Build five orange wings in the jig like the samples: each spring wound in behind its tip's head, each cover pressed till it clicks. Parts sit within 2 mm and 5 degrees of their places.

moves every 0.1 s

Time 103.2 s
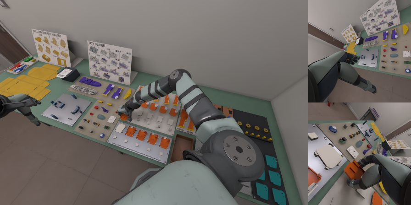C554 R447677344499600498405500532047t513509604i520569605m505569605r492535548e525581335 L393590304500600500552500415081t513510603i518411604m503411605r489410602e408514218 E469554

R486502455e484506495
R489504465r500501499e486507495
R493507475e487508495
R496507485e490507496
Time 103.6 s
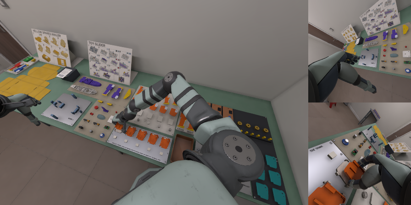C554 R443678330500600498405500532047t513509604i520569605m505569605r492535547e520583333 L393590304500600500552500415081t513510603i518411604m503411605r489410602e408514218 E469554

R498504492e496504498
R500501497e498503499
Re498503499
hold
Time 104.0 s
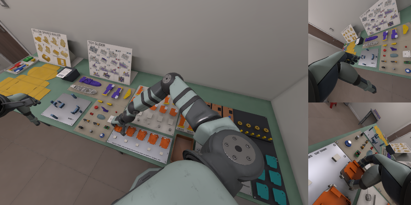C554 R441679327500600498405500532047t513509604i520569605m505569605r492536547e519584332 L393589304500600500552500415081t513510603i518411604m503411605r489410602e408514218 E469554

hold
hold
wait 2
Rt502515499
hold
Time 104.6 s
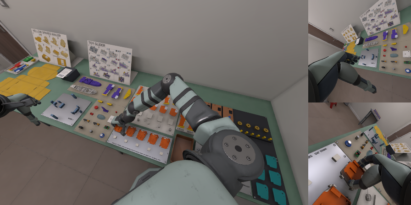C554 R441679327500600498405500532047t513509604i520569605m505569605r492536547e519584332 L393589304500600500552500415081t513510603i518411604m503411605r489410602e408514218 E469554

hold
R502499499
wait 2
R501499500
hold
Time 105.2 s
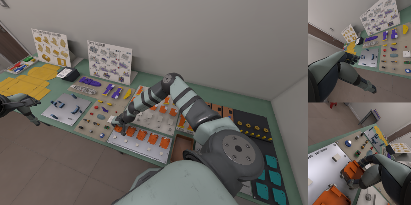C554 R442679327500600498405500532047t514509605i520569605m505569605r492536547e519584332 L393589304500600500552500415081t513510603i518411604m503411605r489410602e408514218 E469554

R502503500501500498500
R503506499502501498500t500516498i499493500
R502507498502501498500
R501506499
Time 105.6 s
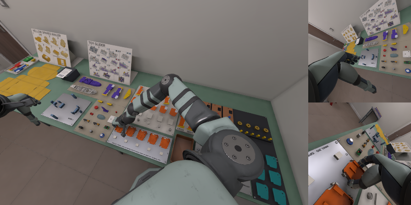C554 R442682327502600500405502533047t513509605i519569605m505569605r492536547e518585332 L393589304500600500552500415081t513510603i518411604m503411605r489410602e408514218 E469554

R501503500
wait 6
Rt500508500i500496500m500496500
Rt499500500i500499500m500499500
Rt500499500i500501500m500501500
hold
Rt500499500i500501500m500501500
R501500499i500501500m500501500
